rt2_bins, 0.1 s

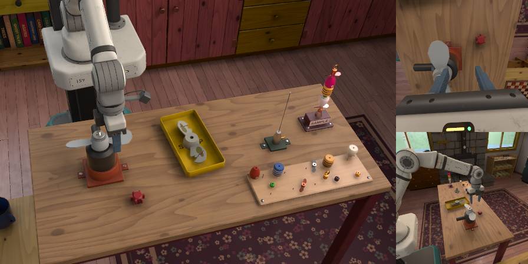R 657 -44 198, 0 0 -100, 100 -1 0, 54. Camera 1519 -212 1176, -61 30 -73, 36 93 7

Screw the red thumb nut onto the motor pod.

0 140 134 116 128 129 126 129
